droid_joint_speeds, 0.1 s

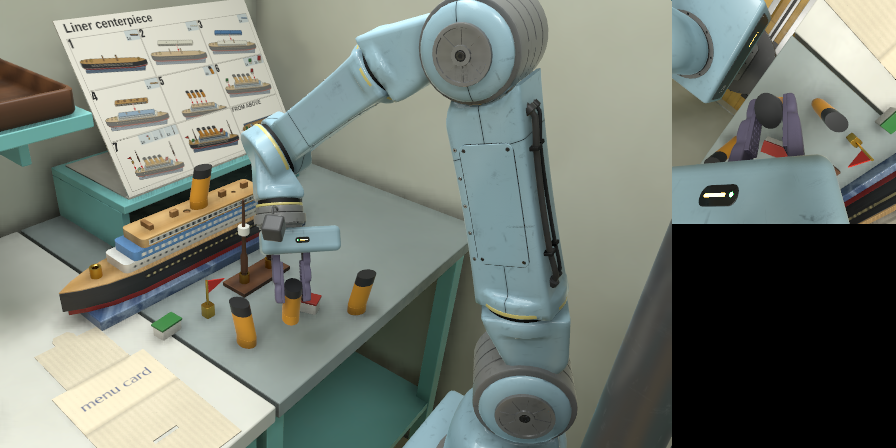R joints -24 12 -22 121 0 90 2, 361 101 103, -41 35 -84, 64 77 0, 23. Torso joints 334. Camera -53 577 571, 50 -71 -49, -79 -61 6

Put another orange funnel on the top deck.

[0.21, 0.17, 0.21, -0.64, -0.93, 0.86, -1.05, 1.00, 0.000]
